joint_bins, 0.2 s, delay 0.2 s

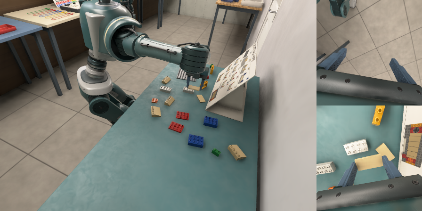R joints 105 65 -119 115 -92 73 3, 399 -303 68, 0 -1 -100, 72 -69 1, 63. L joints 106 104 -98 130 -88 98 -153, 273 420 154, 0 0 -100, 0 100 0, 110. Torso joints 321. Base. Camera -164 -939 632, 36 66 -66, 90 -43 5

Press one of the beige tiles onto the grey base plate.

123 97 131 111 134 123 138 123 127 128 127 128 127 127 128 255 129 128 128 128
